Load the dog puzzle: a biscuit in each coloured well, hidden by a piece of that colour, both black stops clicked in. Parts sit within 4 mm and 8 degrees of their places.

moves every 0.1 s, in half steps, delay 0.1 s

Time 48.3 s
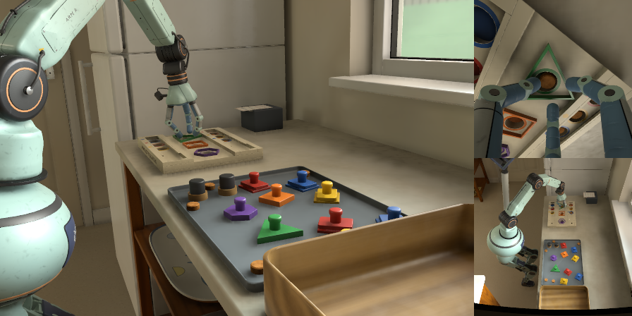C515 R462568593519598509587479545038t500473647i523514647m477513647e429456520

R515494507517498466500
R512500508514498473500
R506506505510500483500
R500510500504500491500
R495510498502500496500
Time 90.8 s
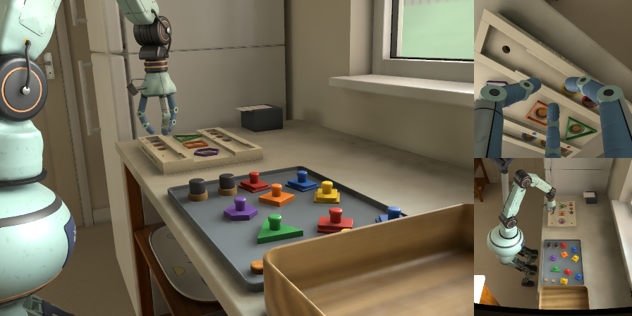C515 R451557544500600500458500591037t500474647i523513647m477513647e424433487

R536500396500512500500
R535500397498512499500
R539500395498514499500
R538500396498512499500
R538500396498512499500
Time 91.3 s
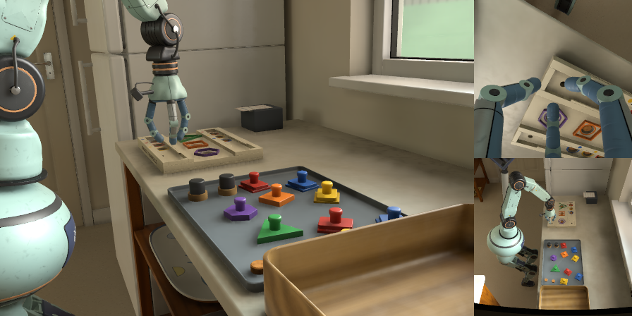C515 R462557515500600501470499595037t500474647i523513647m477513647e421429474

R537500398498514499500
R538500396498514499500
R539500395498512499500
R539502395498512499500
R538502396498514499500
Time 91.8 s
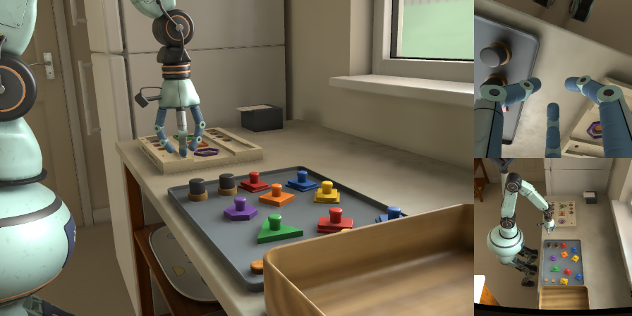C515 R472557487500600501481499598037t500474647i523513647m477513647e420428468

R540500397498514499500
R541500395497512501500
R541500395497512501500
R541502395498514499500
R541502395498514499500
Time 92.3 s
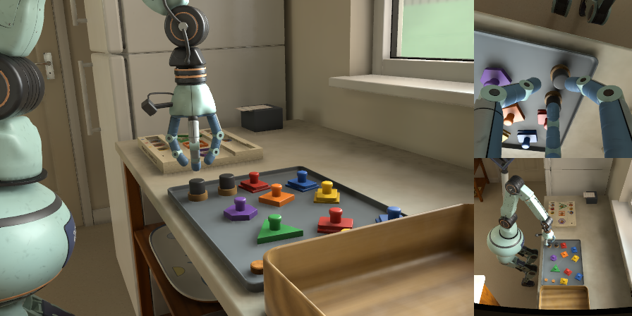C515 R482558459500600501494499600037t500474647i523513647m477513647e427429463

R539500395498512499500
R540500393498512499500
R541502395498514499500
R541502395497514501500
R541502394497512501500
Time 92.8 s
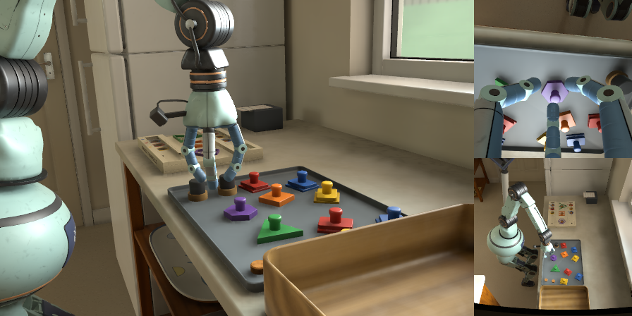C515 R493558430500600501507499600037t500474647i523513647m477513647e438434453

R541502395498512499500
R538506396498514499500
R538512396498514499500
R535520408498514499500
R527522426498512499500
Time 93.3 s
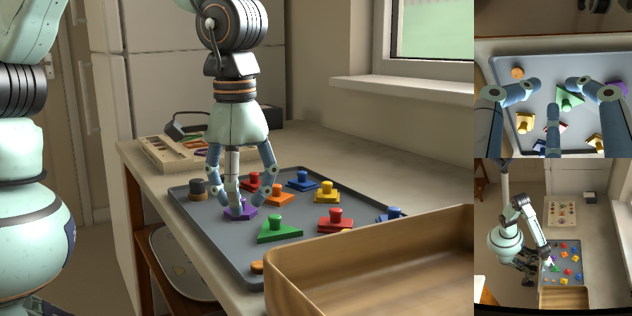C515 R504560402500600501519499598037t500474647i523513647m477513647e449444439

R518518451498510499500
R511514470
R506508487498502499500
hold
hold
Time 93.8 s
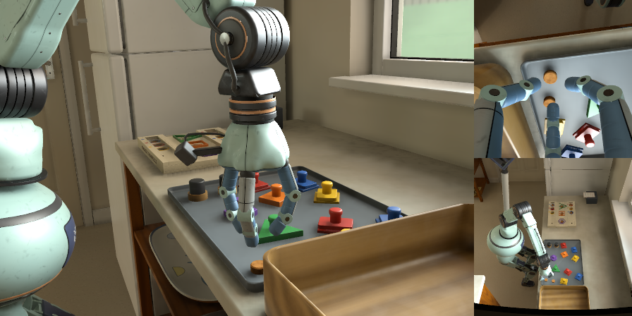C515 R507563392500600500525500597037t500474647i523513647m477513647e453448434

hold
R500506500
R501516498
R500528496
R501538494
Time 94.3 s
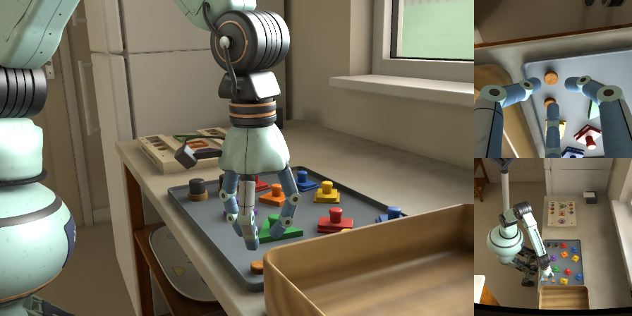C515 R507566392500600500525500597037t500474647i523513647m477513647e454449433

R500542496
R501540498t500505500i495497500m505497500
R500532500
R500520500t500505500i495497500
Rt500505500i494497500m505497500
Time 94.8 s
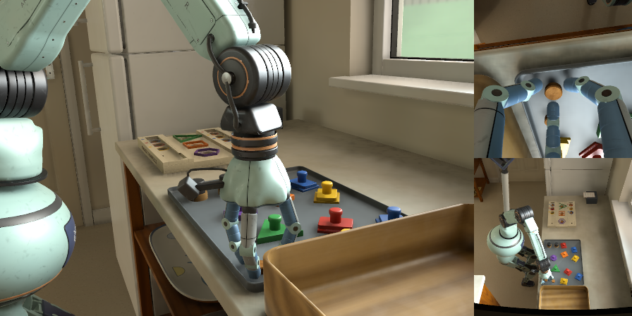C515 R507575391500600500525500597028t500478647i520511647m481511647e457454430

Rt500505500m505497500
Rt500505500i495498500
Rt500501499i498499499m502499499
Rt500504498i494497497m506497497
R500508500i493496496
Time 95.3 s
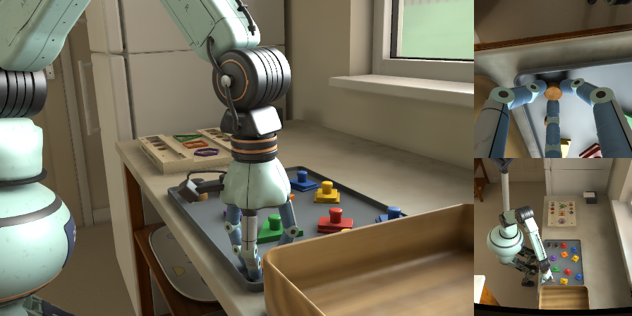C515 R507575391500600500525500597022t500481647i517509647m483510647e457454430

R500506500i494497497
R499496502t500503499i496498499m504497499
R499480502t500502499i497498499m503498499
R497456507
R492440518500498500500t500502499m503499499
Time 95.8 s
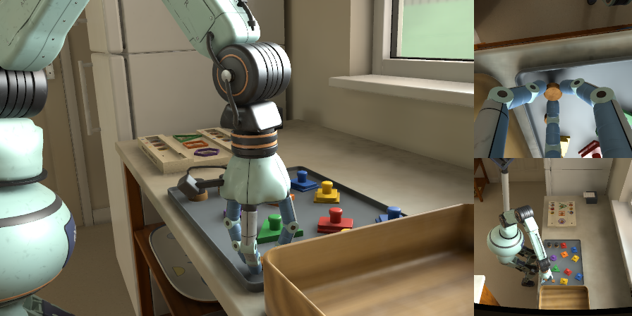C515 R507571391500600500525500597021t500481647i516509647m484509647e455451432

R483446547500494500500i498499499m502499499
R475460574500492500500
R467478593500490500500t500501500
R464490600502488501500
R465496603502486501500
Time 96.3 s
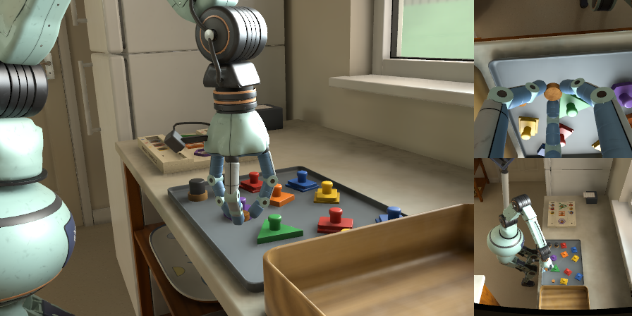C515 R500562411501600500517500599022t500481647i517509647m483510647e446440445

R464498604502486501500
R463500602501488503500m502499499
R462500604501488503500
R465500603500488500500
R465500603500486500500
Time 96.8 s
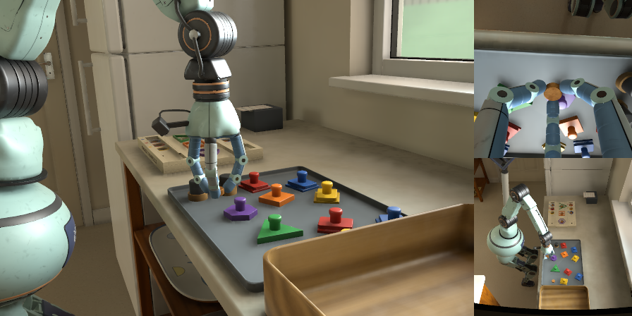C515 R490562439500600499505501600022t500481647i517509647m483510647e436433458

R464500604502486501500
R465500603502488501500
R466500601502488501500
R465500603502488501500
R465500603502488501500
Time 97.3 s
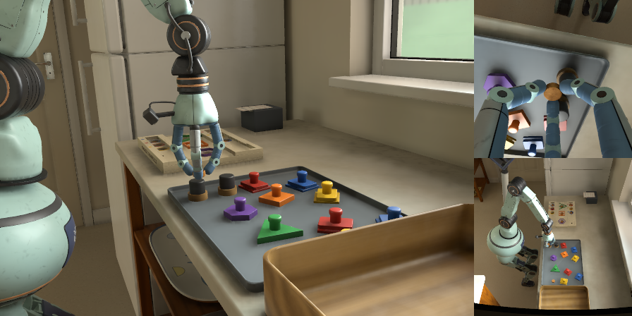C515 R480562467500600499493501600022t500481647i517509647m483510647e427430466

R464500604502488501500
R465500603502488501500
R464500604502486501500
R465500603502488501500
R467500603504488502500
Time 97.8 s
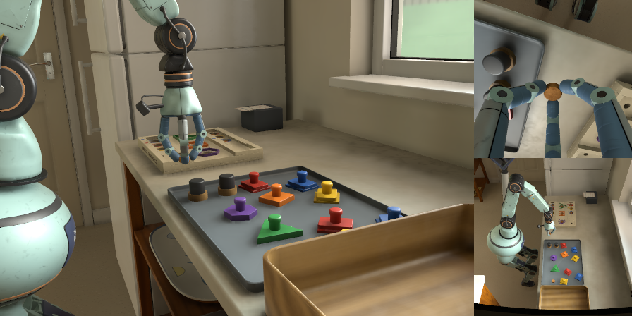C515 R469562496501600499481501598022t500481647i517509647m483510647e423429472

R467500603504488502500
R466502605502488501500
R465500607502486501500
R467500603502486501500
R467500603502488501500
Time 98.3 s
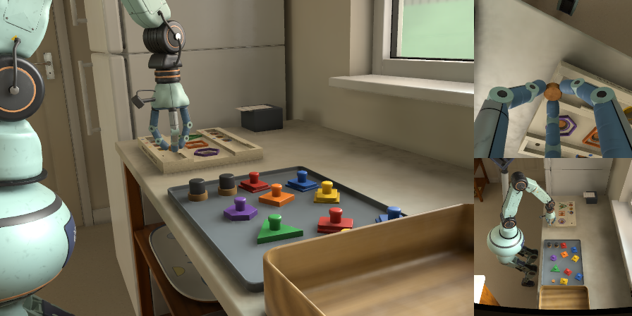C515 R459561523500600499469501595022t500481647i517509647m483510647e425431481

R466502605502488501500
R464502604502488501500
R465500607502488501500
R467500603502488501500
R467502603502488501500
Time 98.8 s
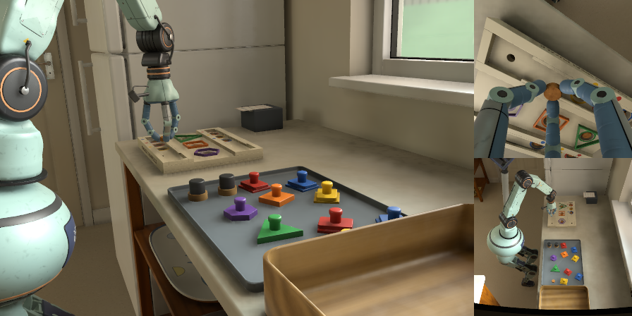C515 R449561552500600499459501591022t500481647i517509647m483510647e425437496

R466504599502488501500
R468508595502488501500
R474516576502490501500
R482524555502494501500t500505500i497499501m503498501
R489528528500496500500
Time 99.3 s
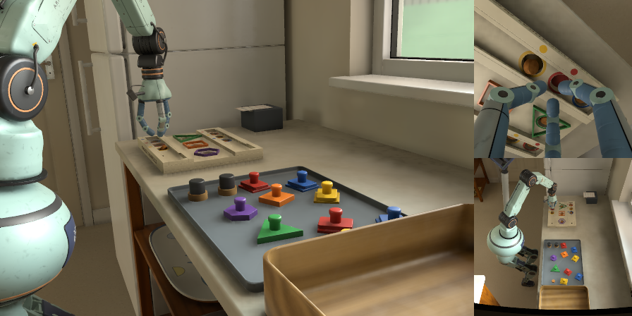C515 R441565574500600500451500587018t500483647i514508646m485508646e424445510

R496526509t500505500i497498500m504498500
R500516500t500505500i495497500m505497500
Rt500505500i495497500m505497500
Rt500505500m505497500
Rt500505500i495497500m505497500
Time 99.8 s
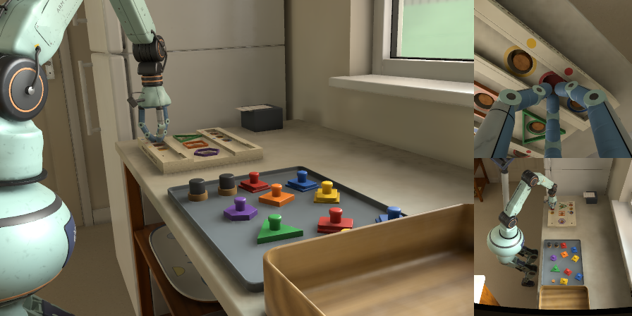C515 R440568575500600500450500586003t500491647i509505647m491505647e425448513

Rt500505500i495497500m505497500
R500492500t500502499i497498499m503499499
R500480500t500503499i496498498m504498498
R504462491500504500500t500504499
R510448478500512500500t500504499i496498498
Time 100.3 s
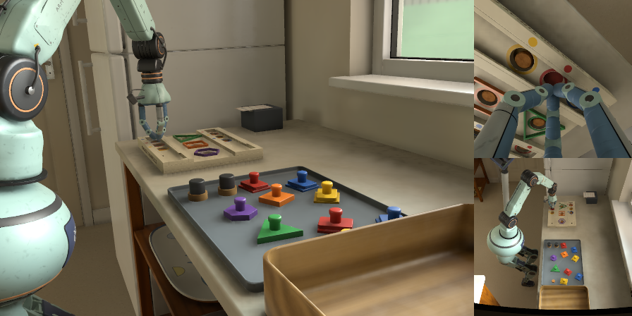C515 R441564575500600500451500587000t500493648i507504648m493504648e424445510

R519454458500522500500t500500499i499499499m501499499
R526472437500532500500t500491499i507504499m493504499
R531488426500536500500t500483499i514508499m486508499
R532496424500538500500t500482499i515509499m485509499
R532498424498540499500
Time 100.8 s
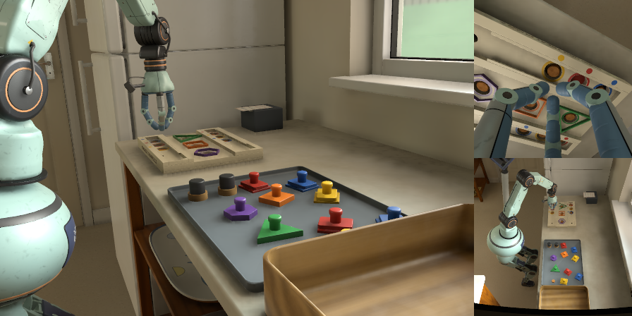C515 R448557558500600501478499597024t500479647i517510646m483510647e424437497

R531500426498538499500
R534500425498538499500
R535500423499538502500
R532500424500538500500
R532500424498538499500
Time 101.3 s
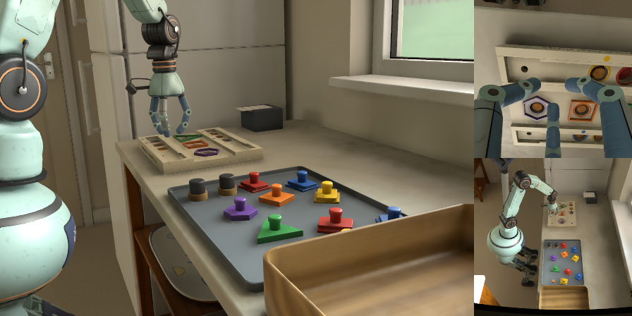C515 R457557538500600500514500599037t500473646i523513646m477513646e425433486

R532500424498538499500
R534500425498538499500
R531500426498538499500
R531500426498538499500
R533500427500538500500
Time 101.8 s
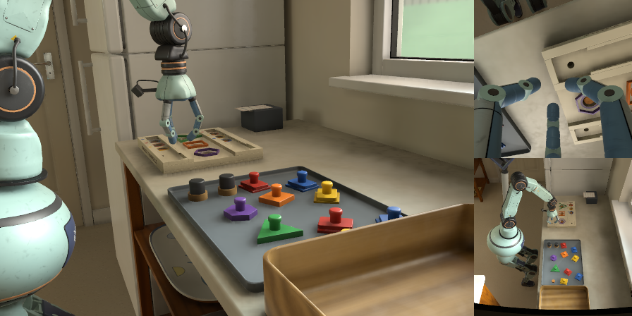C515 R466557517500600500548500588037t500473646i523513646m477513646e424430477

R532500424500538500500
R532500424498538499500
R532500424498538499500
R534500425498538499500
R533500427498538499500
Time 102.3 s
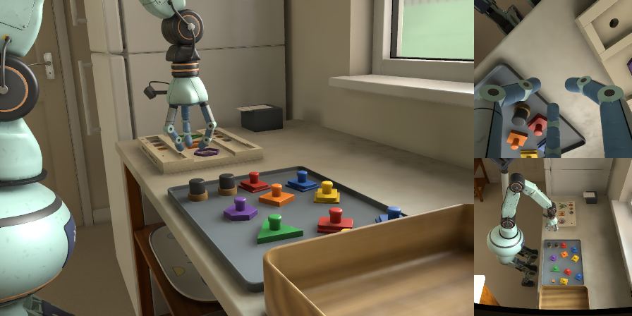C515 R475557497500600501576500565037t500473646i523513646m477513646e424429471

R534500425498538499500
R532502424498538499500
R532502424498538499500
R534500425498540499500
R534500425498540499500
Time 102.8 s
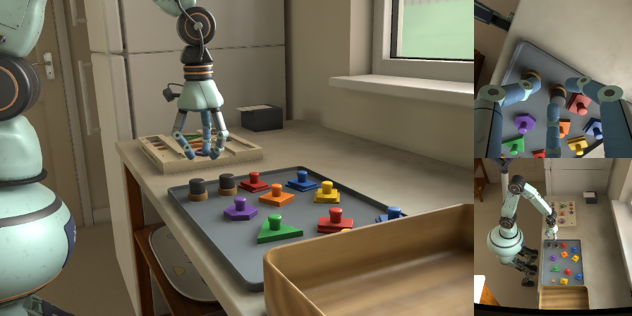C515 R485557476500600500594500533037t500473646i523513646m477513646e427430468

R531500426498538499500
R532500424498538499500
R534500425500538500500
R534502425500538500500
R533500427498536499500
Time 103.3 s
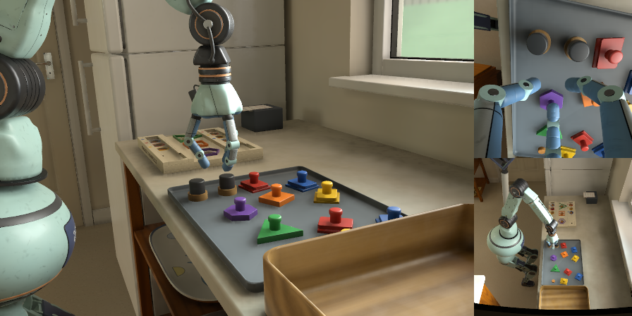C515 R494557456500600501600500497037t500473646i523513646m477513646e434432463

R532500424498538499500
R531500426498538499500
R533502423498540499500
R534502425498538499500
R534500425498538499500
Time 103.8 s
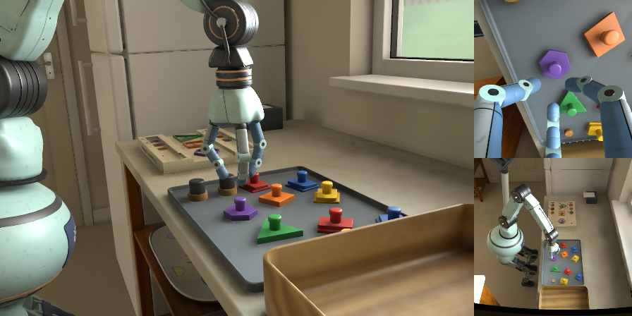C515 R503558435500600500592500462037t500473646i523513646m477513646e442436455

R532500424500538500500
R532500424500538500500
R533500427498538499500
R533502427498538499500
R531504431498538499500
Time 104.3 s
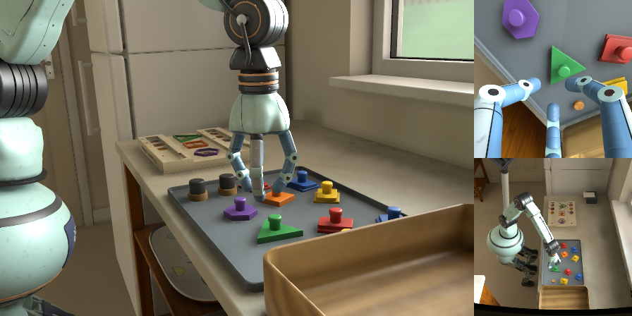C515 R512558415500600501573500431037t500473646i523513646m477513646e450443446

R528508434498538499500
R527512435500538500500
R526516442500538500500
R523518449498536499500
R518516460498530499500
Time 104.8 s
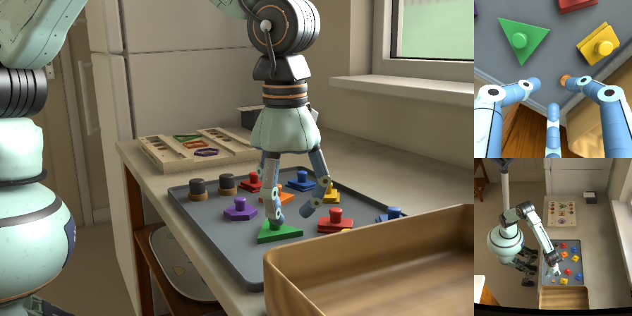C515 R519561398500600501544501410037t500473646i523513646m477513646e457451436

R512512473498520499500
R507508485498512499500
hold
R500500500500500500500
hold
hold
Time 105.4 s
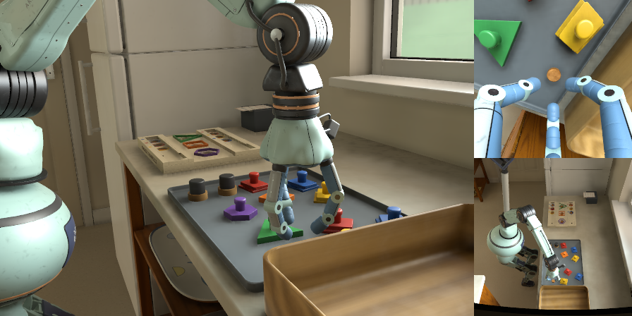C515 R521563394500600500534500406037t500473646i523513646m477513646e459454434

R499506502
R501512503
R503524503
R505536504
R503542503500498500500
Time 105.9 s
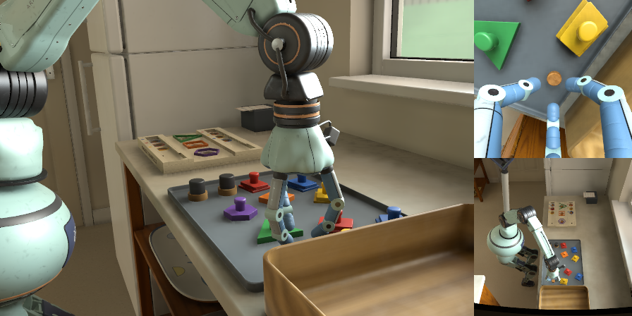C515 R522568395500600500534500406037t500473646i523513646m477513646e461456433

R502540501t500502500i499499500m502499500
R500534500t500504500i496497500m504497500
R500524500
R500512500t500504500i496498500m504497500
Rt500504500i496498500m504498500
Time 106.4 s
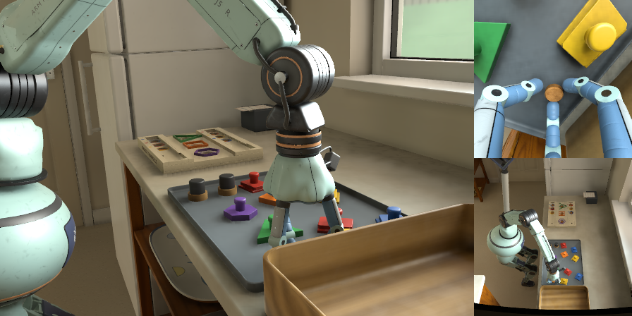C515 R522575395500600500535500406028t500477646i519511646m481511646e464460432

Rt500504500i496498500m504498500
Rt500504500i496498500m504498500
Rt500504500i496498500m504498500
Rt500501500i498499499m502499499
Rt500503498i495497497m505497497
R499496502t500502499i496498498m504498498
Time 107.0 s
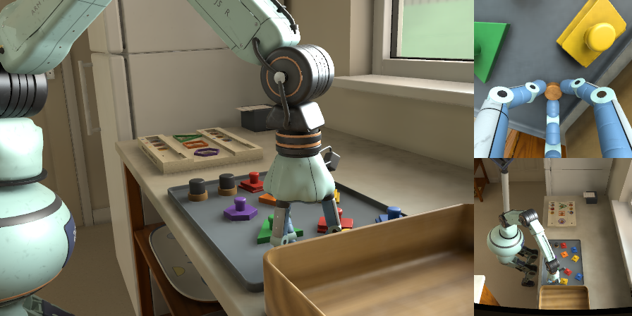C515 R522575395500600500535500406022t500481647i517510647m484509647e464460432

R499484502t500501499i498499499m502499499
R498462505t500499500i499500500m501500500
R493444515
R483444538t500501500i499500500
R470458567
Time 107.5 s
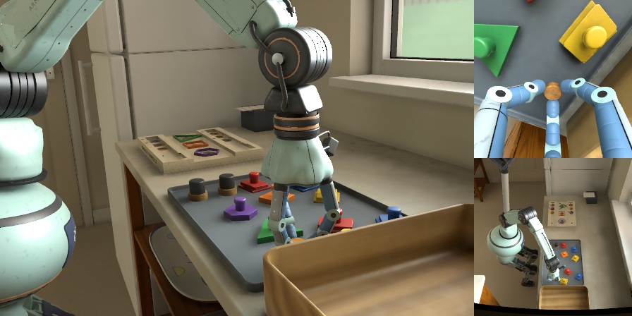C515 R521566398500600500535500406023t500480646i517510647m484509647e459453436

R461476586
R456488597
R456496598
R456500598
R455500600
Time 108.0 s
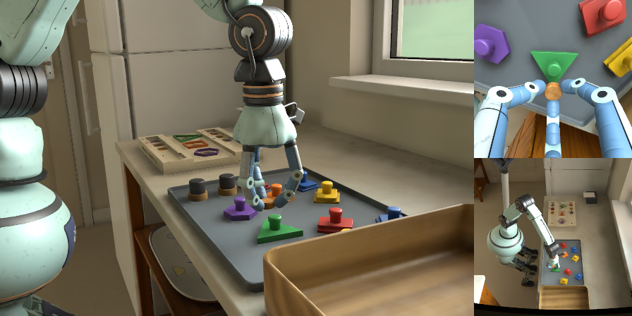C515 R510562422500600500535499406023t500480647i517510647m484509647e448441450

R455500600
R455500600
R455500600
R455500600
R455500600
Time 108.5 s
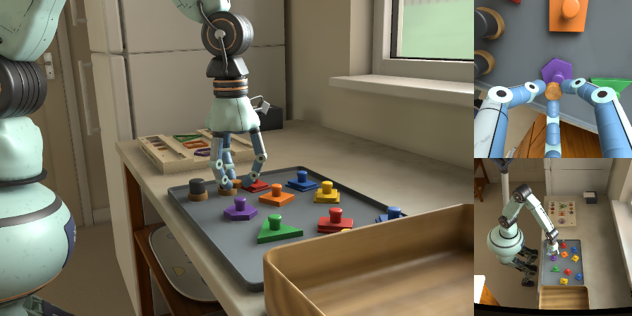C515 R497562449500600500535499406023t500480647i517510647m484509647e438434461

R453500599
R455500600
R456500598
R456500597
R456498598
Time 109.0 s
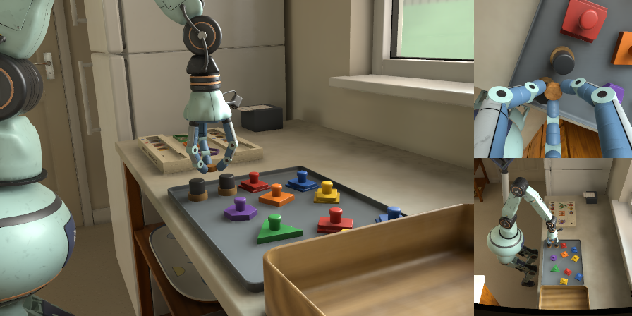C515 R484562476500600500535499406023t500481647i517510647m484509647e430431469

R456500598
R457500601
R457500601
R457500601
R455500600500500500500
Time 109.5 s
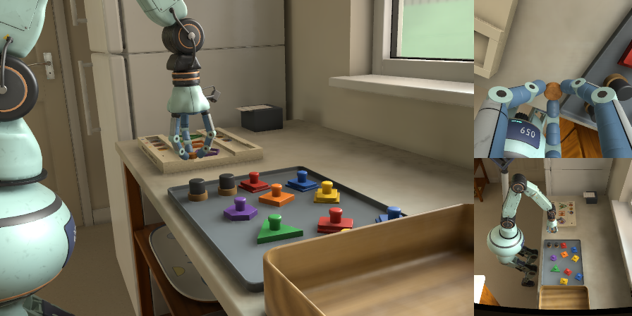C515 R472562503500600500535500406023t500481647i517510647m484509647e426431475

R457500601
R456500603
R457502601
R457502599
R457500599
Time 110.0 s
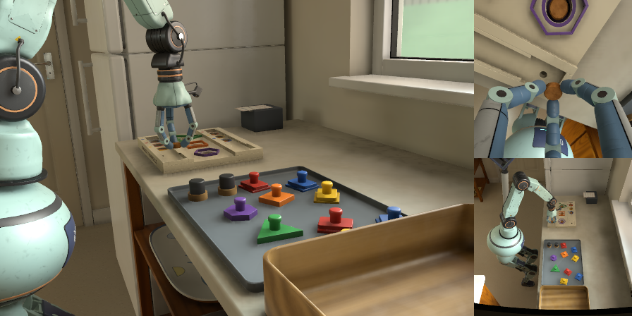C515 R459562531501600499535499406023t500481647i517510647m484509647e426434486

R457500601
R457500601
R457502601
R459502596
R458504593
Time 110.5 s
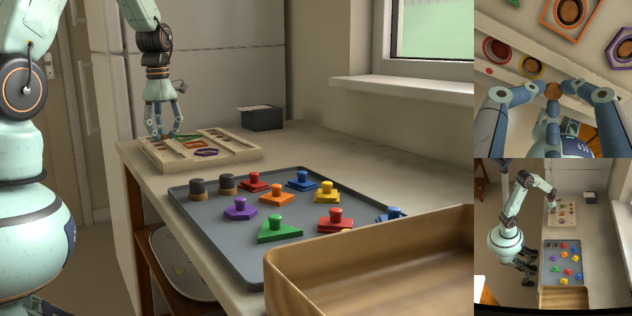C515 R447562558500600499535499406023t500481647i517510647m484509647e425440501

R465512578
R473522560
R484526536
R493526515
R501518503
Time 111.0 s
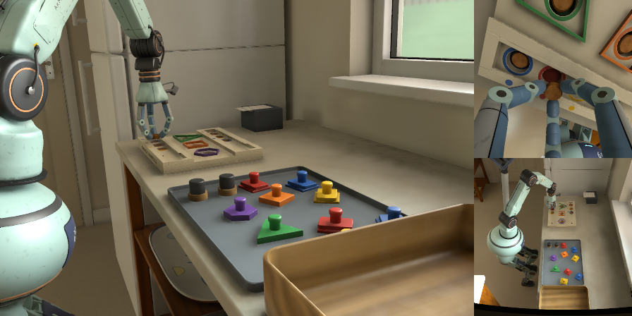C515 R439567574500600499535499406023t500481647i517510647m484509647e424446512

hold
hold
hold
R502500496
Rt500500499
R501498498t500500499i499500500m501500500
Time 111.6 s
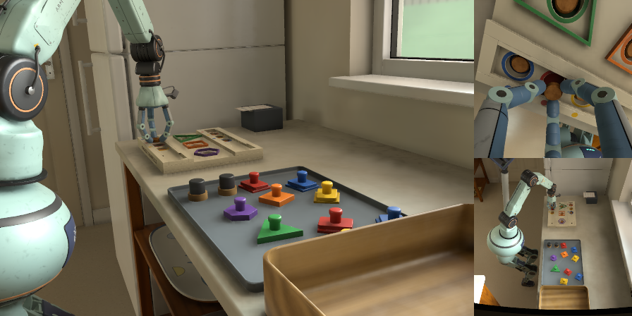C515 R439568574500600500535500406023t500481647i517510647m484509647e424447512

Rt500499500i501501500m499501500
Rt500497501i503502500m497502500
Rt500495501i505503500m495503500
Rt500494500i505503500m494503500
hold
